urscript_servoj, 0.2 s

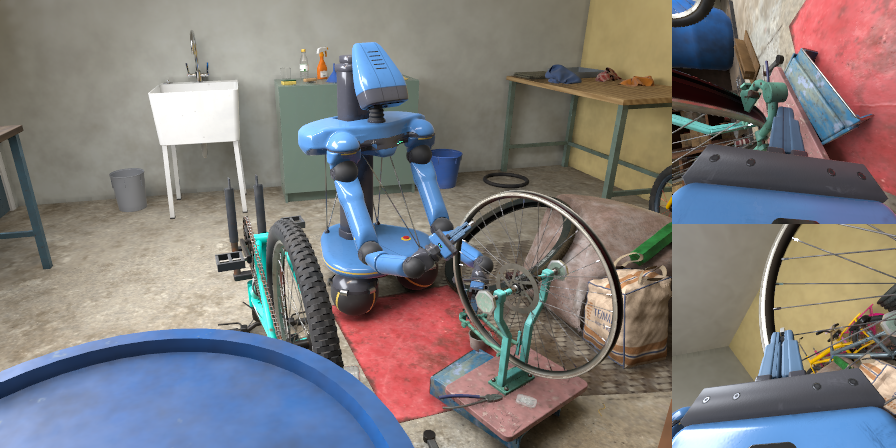R joints 11 34 77 121 -66 144, 691 -155 606, 35 73 59, 82 7 -57, 5. L joints -16 34 56 47 -54 29, 701 -98 239, 41 -73 -54, -27 47 -84, 0. Torso joints 10. Base. Camera 1730 -1416 1270, -76 53 -38, 58 81 -2
servoj([0.1890, 0.5943, 1.3371, 2.1206, -1.1526, 2.5176]) # right
rq_move(241) # right
servoj([-0.2784, 0.5924, 0.9844, 0.8190, -0.9342, 0.5135]) # left
rq_move(255) # left
set_torso([0.010])
set_base([0.000, 0.000, 0.0000])

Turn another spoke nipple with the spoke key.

servoj([0.1745, 0.5695, 1.3489, 2.1604, -1.1092, 2.4841]) # right
rq_move(255) # right
servoj([-0.2783, 0.5916, 0.9865, 0.8209, -0.9341, 0.5133]) # left
set_base([0.000, 0.000, -0.0007])
